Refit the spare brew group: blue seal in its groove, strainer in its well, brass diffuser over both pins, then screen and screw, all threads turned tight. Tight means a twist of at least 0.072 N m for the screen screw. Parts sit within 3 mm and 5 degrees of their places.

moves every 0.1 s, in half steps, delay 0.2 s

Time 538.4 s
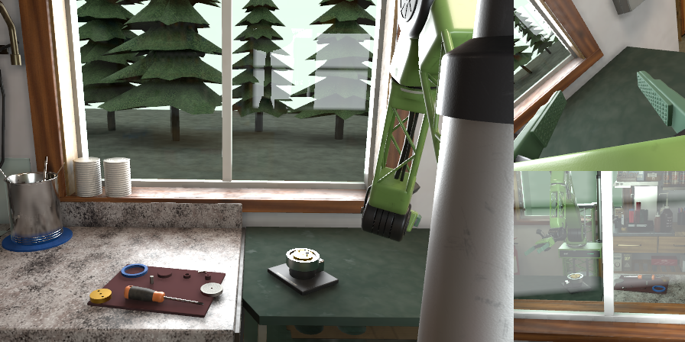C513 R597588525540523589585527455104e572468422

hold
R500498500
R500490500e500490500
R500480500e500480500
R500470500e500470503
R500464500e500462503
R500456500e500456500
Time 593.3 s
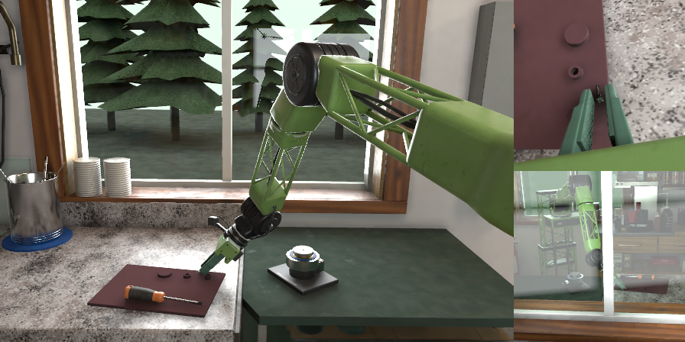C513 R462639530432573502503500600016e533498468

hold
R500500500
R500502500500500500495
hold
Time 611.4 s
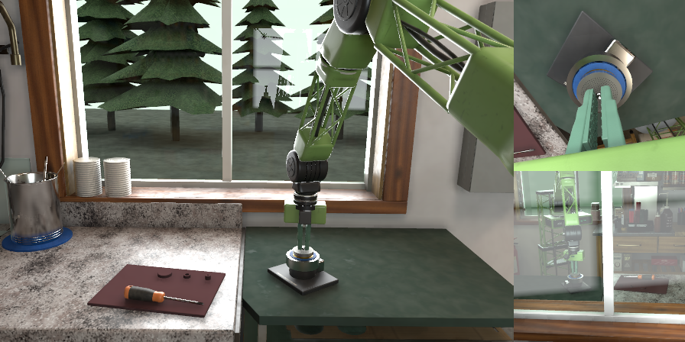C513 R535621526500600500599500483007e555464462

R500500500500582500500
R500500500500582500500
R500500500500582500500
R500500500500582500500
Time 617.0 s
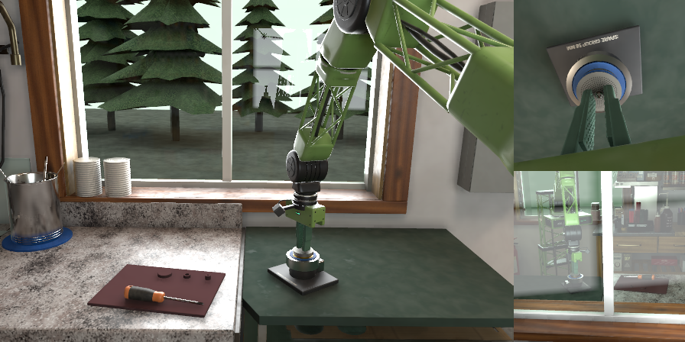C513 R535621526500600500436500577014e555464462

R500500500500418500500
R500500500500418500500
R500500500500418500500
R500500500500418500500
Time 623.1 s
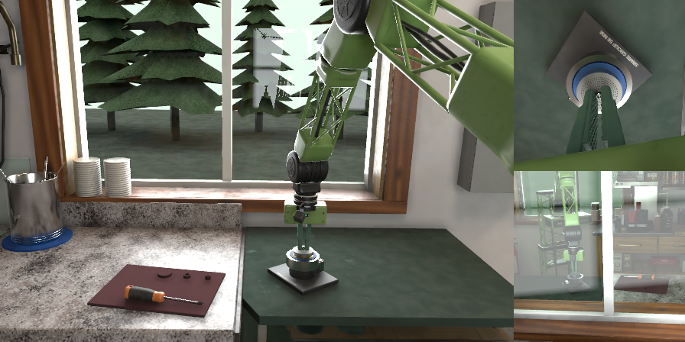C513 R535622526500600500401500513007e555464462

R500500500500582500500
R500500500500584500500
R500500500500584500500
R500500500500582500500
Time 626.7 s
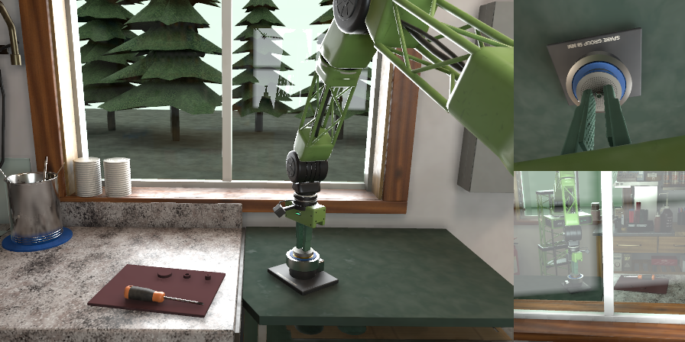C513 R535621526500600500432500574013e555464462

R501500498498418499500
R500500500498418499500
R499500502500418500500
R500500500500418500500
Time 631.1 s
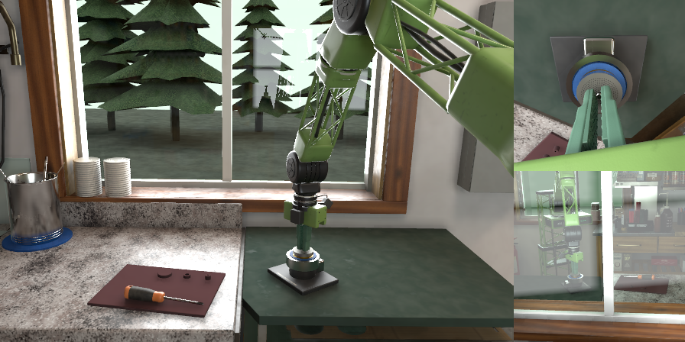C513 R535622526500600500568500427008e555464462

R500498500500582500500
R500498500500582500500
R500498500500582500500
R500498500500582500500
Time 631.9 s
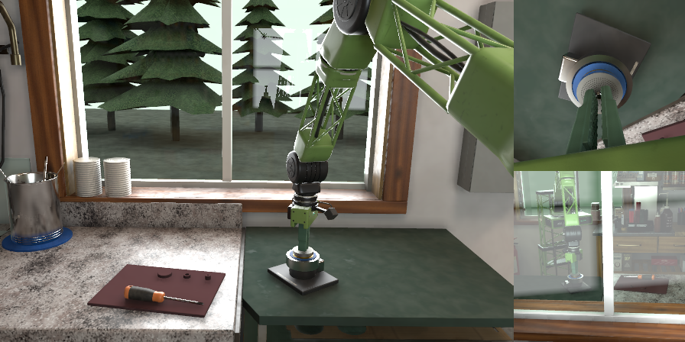C513 R535622526500600500455500411008e555464462

R500498500500582500500
R500498500500582500500
R500498500500582500500
R500498500500582500500
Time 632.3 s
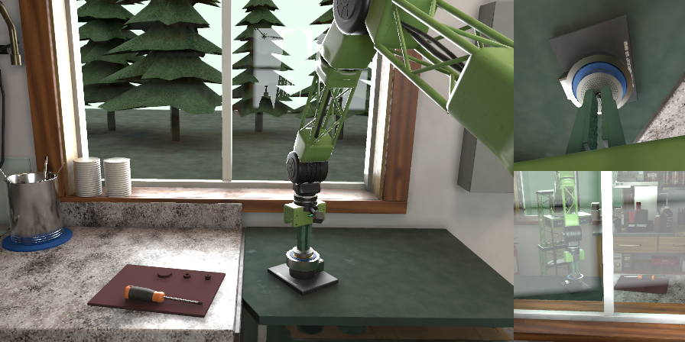C513 R535622526500600500412500453008e555464462

R500498500500582500500
R500498500500582500500
R500498500500582500500
R500498500500582500500
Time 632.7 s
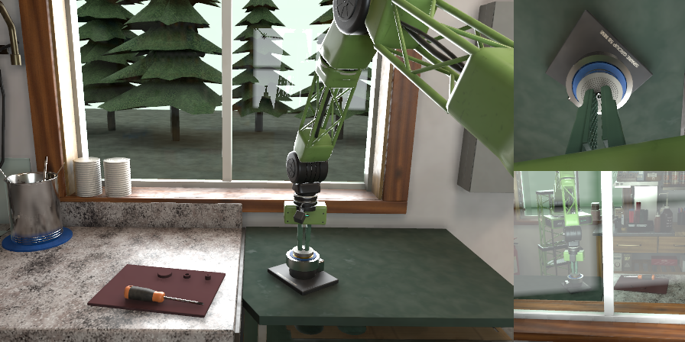C513 R535622526500600500401500512008e555464462

R500498500500582500500
R500498500500582500500
R500498500500582500500
R500498500500582500500
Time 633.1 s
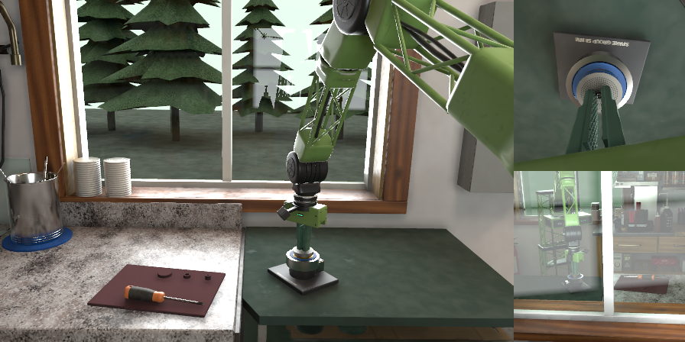C513 R535622526500600500425500566008e555464462

R500498500500582500500
R500498500500582500500
R500498500500582500500
R500498500500582500500
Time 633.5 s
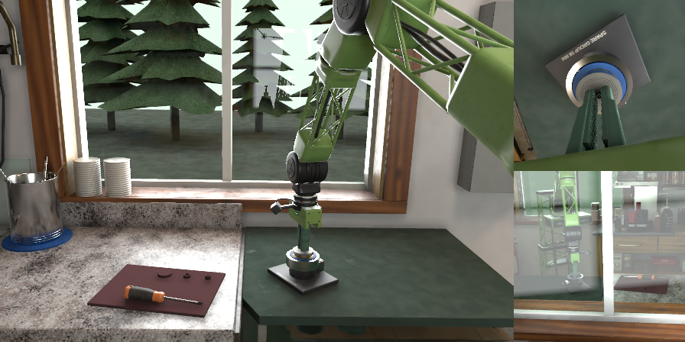C513 R535622526500600500469500595008e555464462

R500498500500582500500
R500498500500582500500
R500498500500582500500
R500498500500582500500
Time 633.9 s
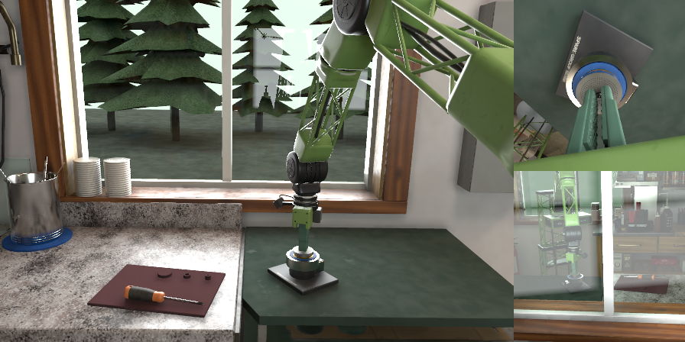C513 R535622526500600500536500593008e555464462

R500498500500570500500
R500498500500538500500
hold
hold
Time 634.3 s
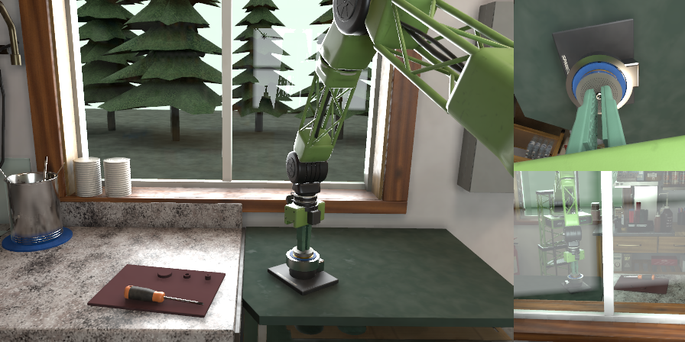C513 R535622526500600500581500558008e555464462

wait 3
R500496500
hold
hold
R500496500500500500510
R500494500500500500506
hold
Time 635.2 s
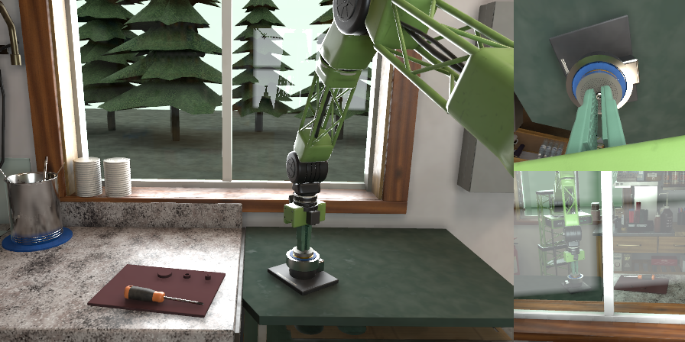C513 R535622526500600500584500555008e555464462

hold
R500502500500488500500
R500500500500456500500
R500500500500430500500
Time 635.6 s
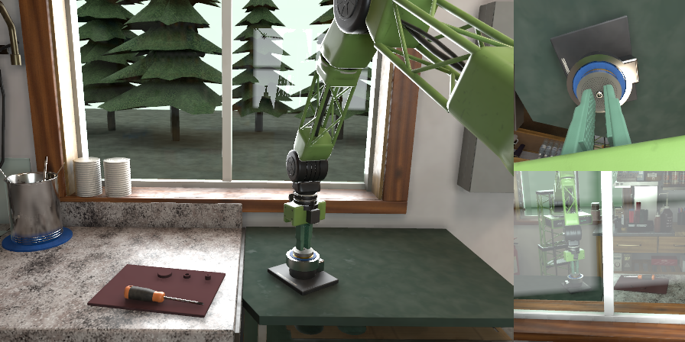C513 R535621526500600500584500555014e555464462

R500500500500420500500
R500500500500418500500
R500500500500418500500
R500500500500418500500
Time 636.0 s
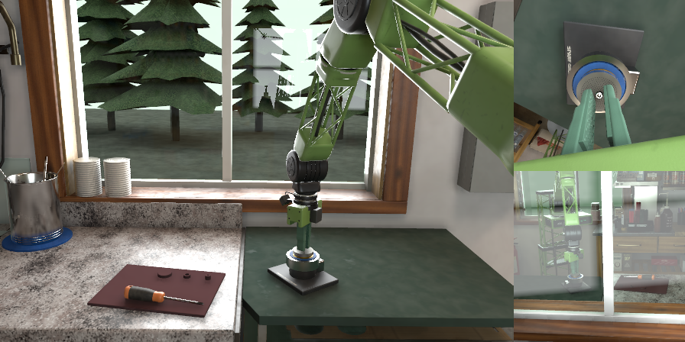C513 R535621526500600500553500585014e555464462

R500500500500418500500
R500500500500418500500
R500500500500418500500
R500500500500418500500
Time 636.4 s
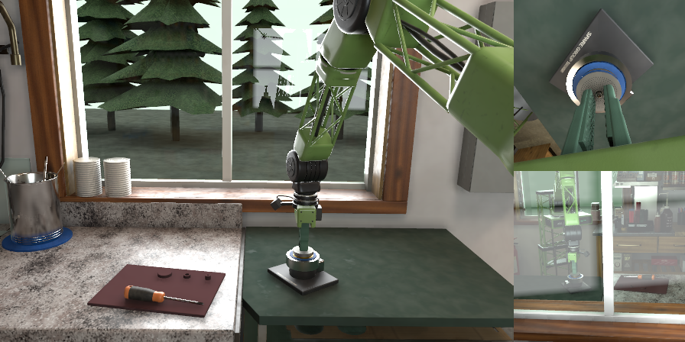C513 R535621526500600500495500600014e555464462

R500500500500418500500
R500500500500416500500
R500500500500416500500
R500500500500418500500
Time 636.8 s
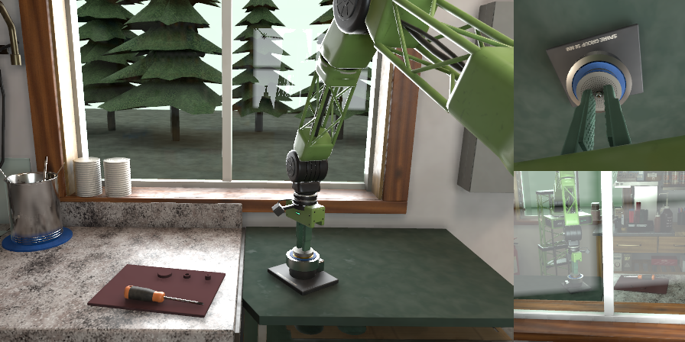C513 R535621526500600500439500579014e555464462

R500500500500418500500
R500500500500418500500
R501500498500418500500
R501500498500418500500
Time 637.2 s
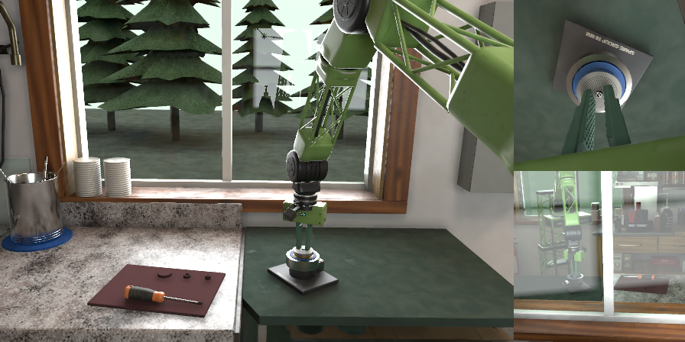C513 R535621526500600500407500536014e555464462

R500500500500418500500
R499500502500418500500
R500500500500418500500
R500500500500418500500
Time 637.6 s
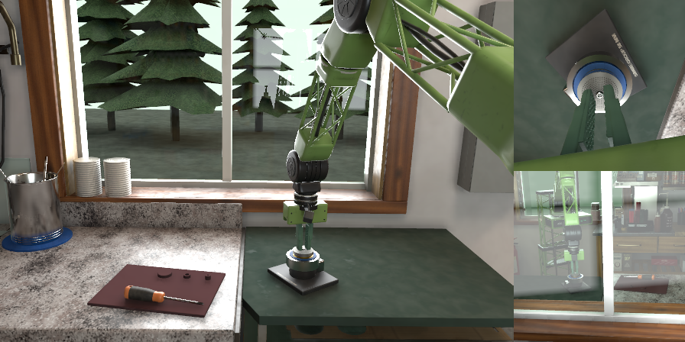C513 R535621526500600500405500469014e555464462

R500500500500418500500
R500500500500418500500
R500500500500418500500
R500500500500418500500
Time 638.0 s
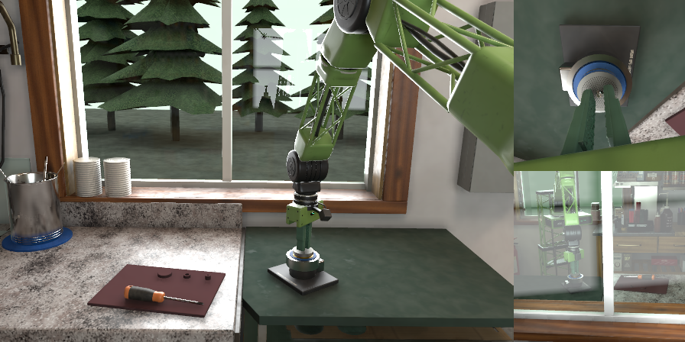C513 R535621526500600500440500420014e555464462

R500500500500418500500
R500500500500418500500
R500500500500418500500
R500500500500418500500
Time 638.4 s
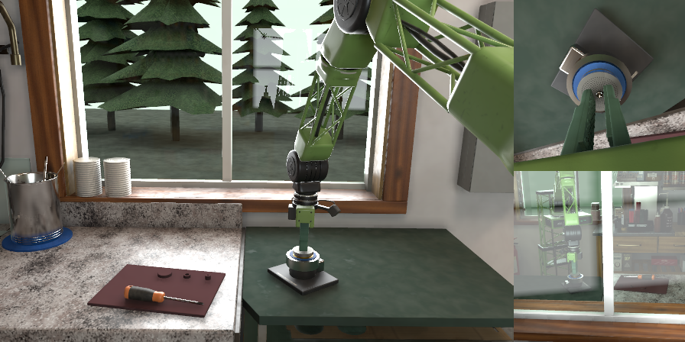C513 R535621526500600500496500400014e555464462

R500500500500418500500
R500500500500416500500
R500500500500416500500
R500500500500418500500
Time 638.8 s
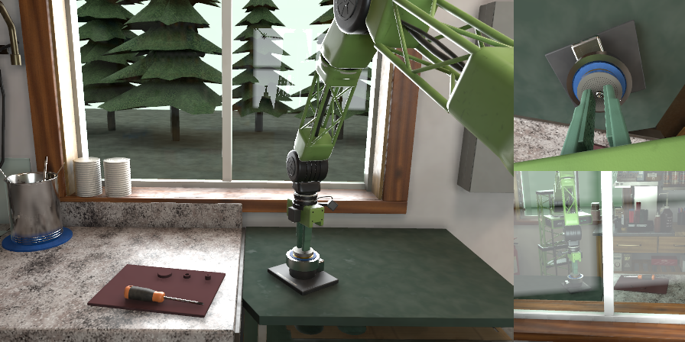C513 R535621526500600500554500416014e555464462

R500500500502418501500
R500500500502418501500
R500500500500418500500
R500500500500436500500
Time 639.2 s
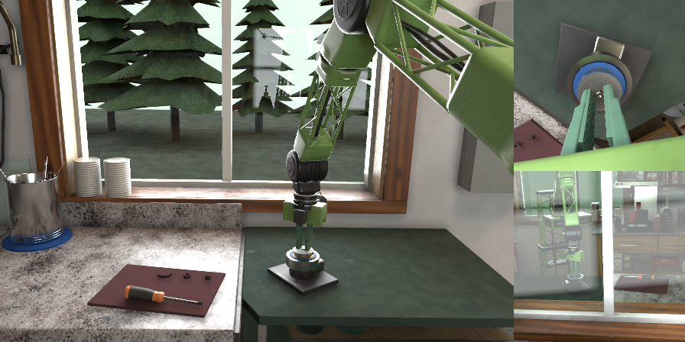C513 R535621526500600500593500462014e555464462

R500500500500468500500
hold
hold
R500502500500502500495
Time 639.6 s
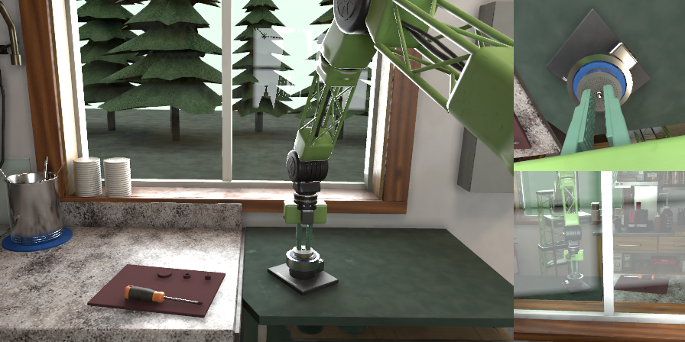C513 R535621526500600500600500506014e555464462

hold
R500502500
hold
R500502500500500500495
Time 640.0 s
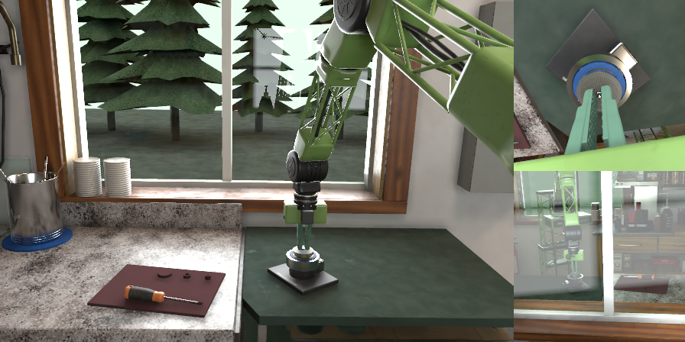C513 R535621526500600500600500506008e555464462

hold
hold
hold
R500500500500518500500
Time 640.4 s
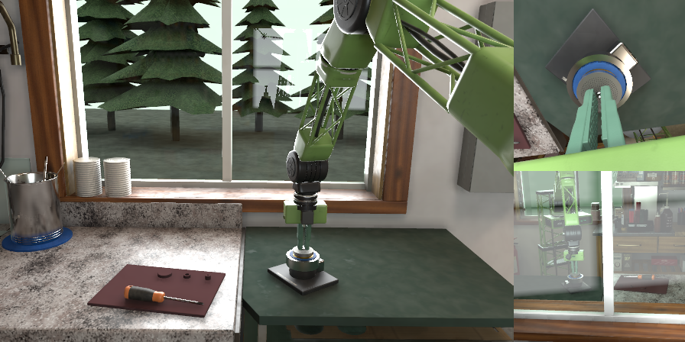C513 R535621526500600500600500506007e555464462

R500500500500550500500
R500500500500574500500
R500500500500582500500
R500500500500582500500
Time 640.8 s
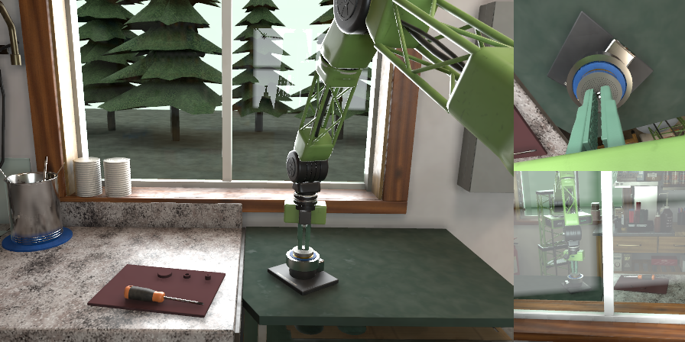C513 R535621526500600500598500482007e555464462

R500500500500582500500
R500500500500582500500
R500500500500582500500
R500500500500582500500
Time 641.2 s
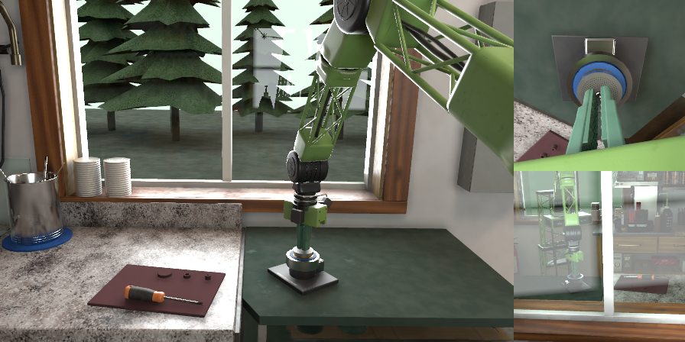C513 R535621526500600500570500429007e555464462

R500500500500582500500
R500500500500582500500
R500500500500582500500
R500500500500582500500
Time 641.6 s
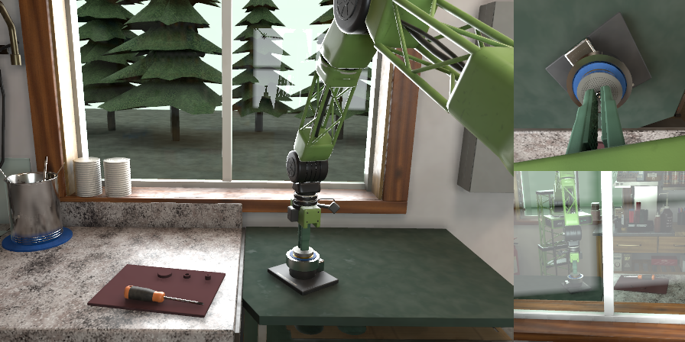C513 R535621526500600500517500401007e555464462

R500500500500582500500
R500500500500582500500
R500500500500582500500
R500500500500582500500
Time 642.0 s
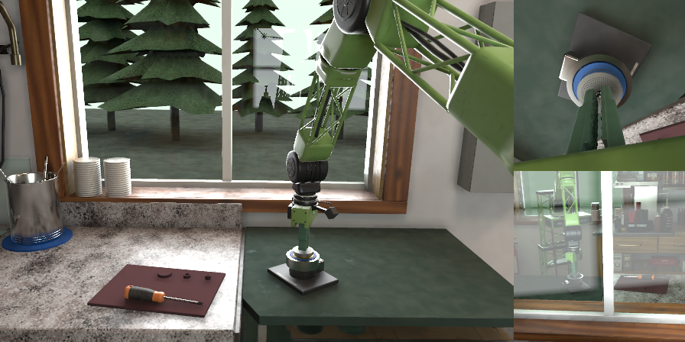C513 R535621526500600500464500407007e555464462

R500500500500584500500
R500500500500584500500
R500500500500582500500
R500500500500582500500
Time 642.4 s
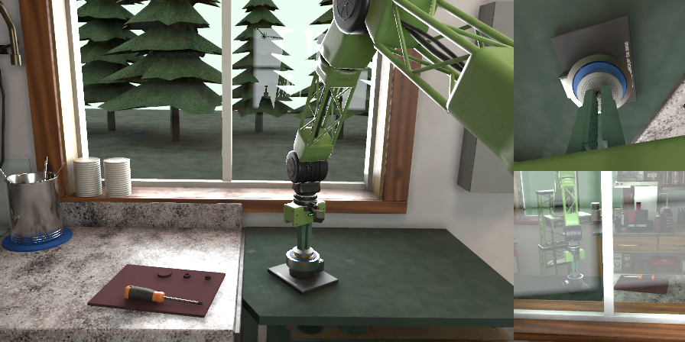C513 R535622526500600500413500451007e555464462

R500500500500582500500
R500500500500582500500
R500500500500582500500
R500500500500582500500
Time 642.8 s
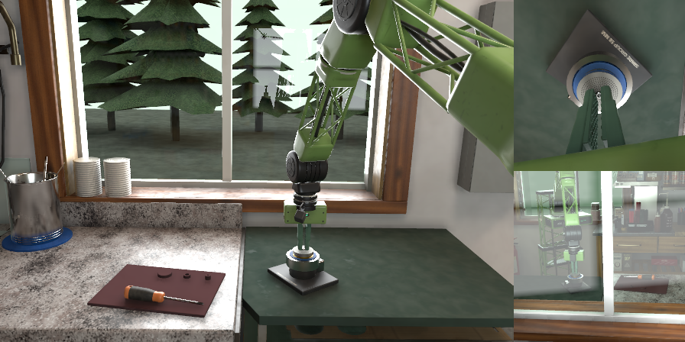C513 R535622526500600500400500502007e555464462

R500500500500582500500
R500500500500582500500
R500500500500582500500
R500500500500582500500
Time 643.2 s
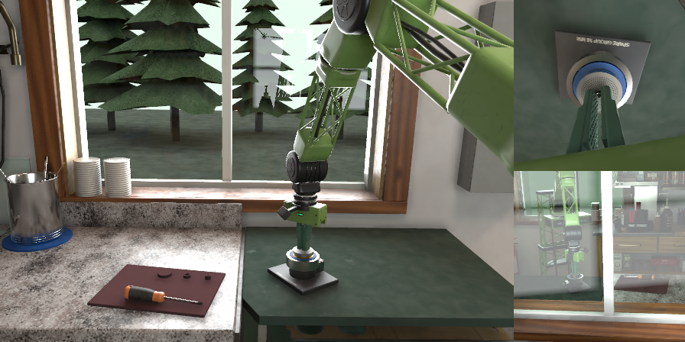C513 R535622526500600500424500565007e555464462

R500500500500582500500
R500500500500582500500
R500500500500582500500
R500500500500584500500
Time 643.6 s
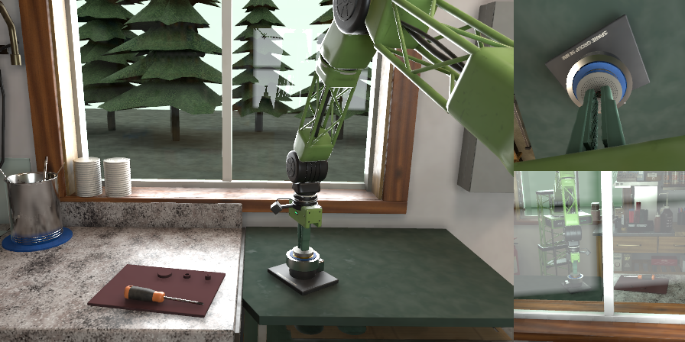C513 R535622526500600500474500597007e555464462

R500500500500584500500
R500500500500582500500
R500500500500582500500
R500500500500582500500
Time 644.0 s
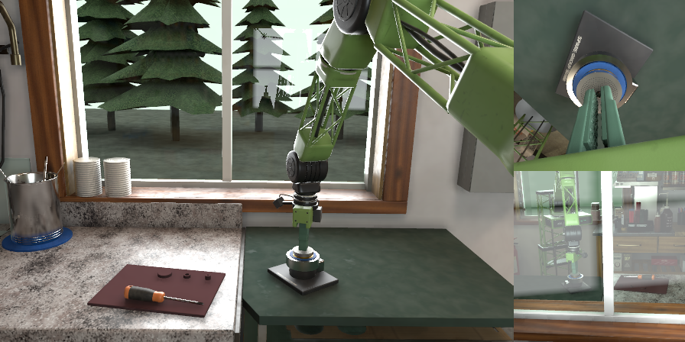C513 R535622526500600500535500594007e555464462

R500500500500582500500
R500500500500558500500
R500500500500526500500
hold
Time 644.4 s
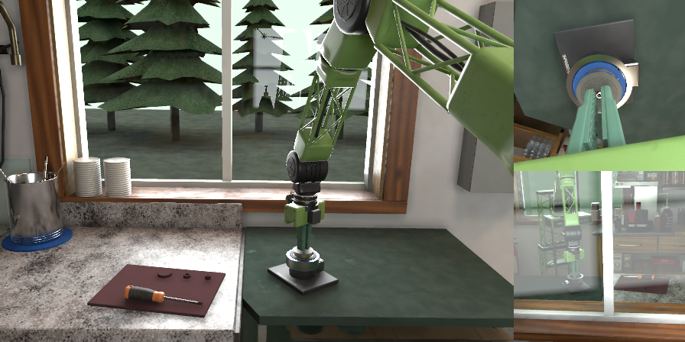C513 R535622526500600500581500559007e555464462

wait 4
R500502500
hold
hold
R500500500500500500510
R500500500500500500507
hold
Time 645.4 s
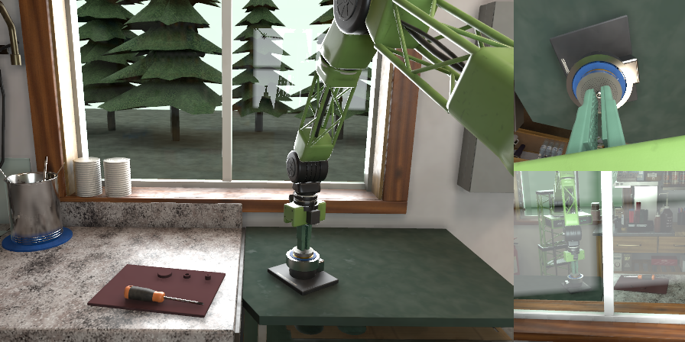C513 R535622526500600500584500554007e555464462

R500498500
R500488500
R496478499
R482470494500496497500
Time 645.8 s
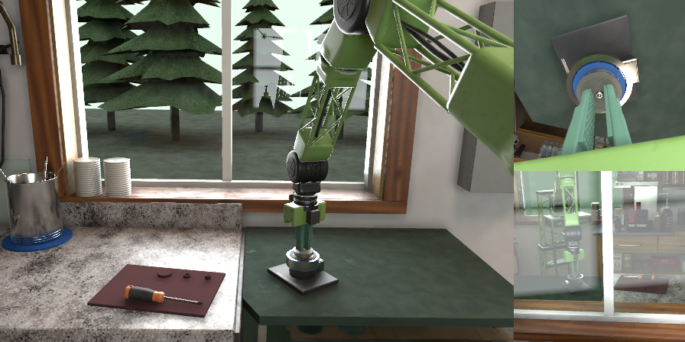C513 R535622526500600500584500554014e555464462

R464468488498490496507
R433480480495484494500
R410494474493480490508
R395506470494478488500
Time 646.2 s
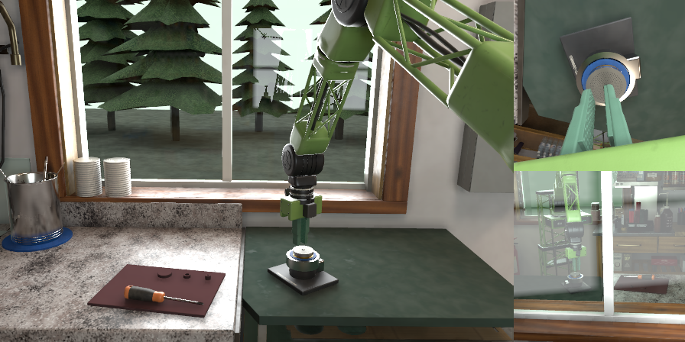C513 R531616524501600499582499557018e553460459

R394506469494476488505
R396504469493476490500
R395506470493476490505
R395506470493476490500
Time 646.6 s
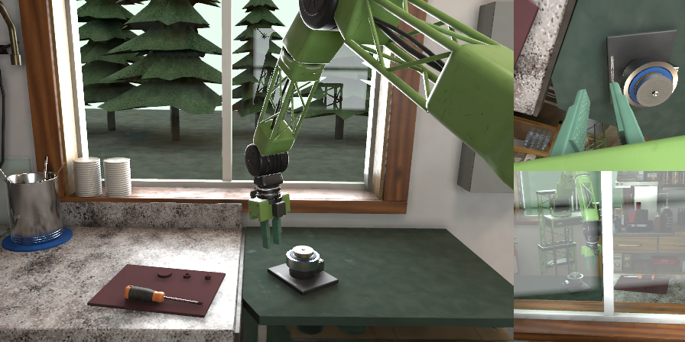C513 R511615518510599496572496570031e536464454

R394504469493476490505
R396506469493476490500
R395506470494476488505
R395504470494476488500
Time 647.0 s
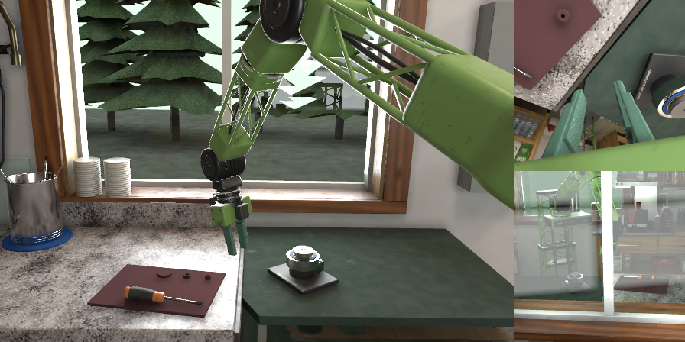C513 R489617511518598493558495581041e519470449

R395506470493476490505
R397504472493476490500
R397504472493476490505
R395504470493476490500
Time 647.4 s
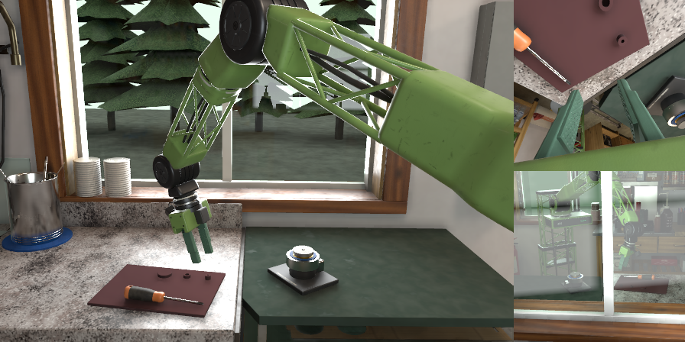C513 R466618505528596492542495591051e502480442

R395506470493476490504
R398506473494478488500
R406506476494480491500
R431512482495484494500
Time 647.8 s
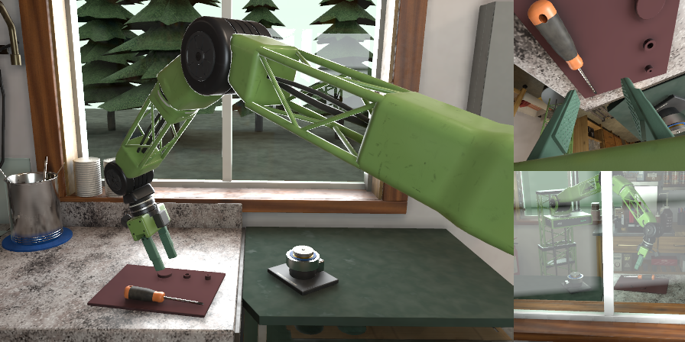C513 R447618499536593492527497596058e486493435

R457518488498488496500
R479524495500494497500
R491526499
R500522500
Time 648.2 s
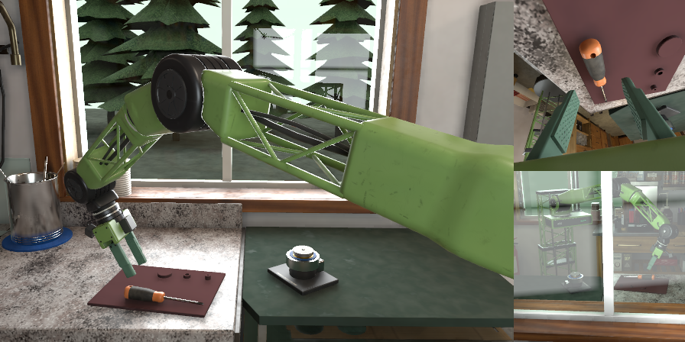C513 R429620494543590495513500599060e476507429

R500516500
hold
hold
hold
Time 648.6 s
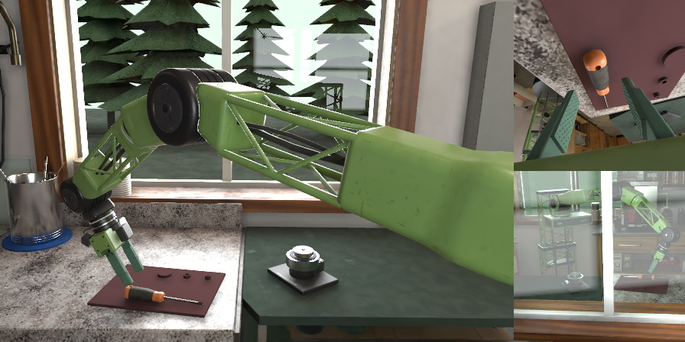C513 R428625493544590495512500599060e475511429

hold
R507508500
R514516498500502500490
R524530498500504500500
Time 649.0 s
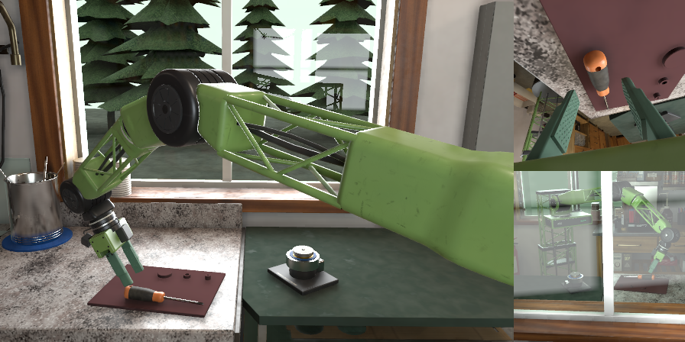C513 R428625493543590495512500599060e475512429

R528538496500504500486
R522542497500504500500
R511538498
R503532500
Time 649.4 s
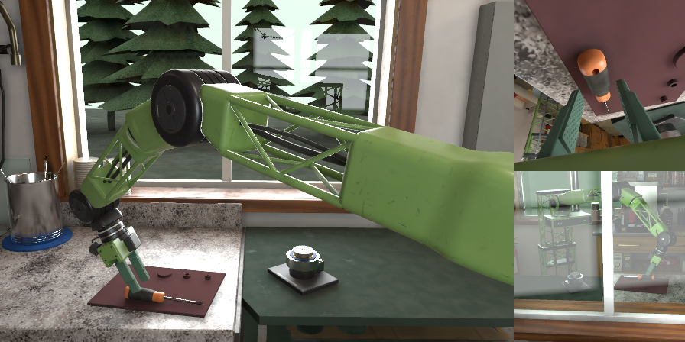C513 R433632493543590494514500599046e476512431

R500524500500500500489
R500516500
R500508500
hold
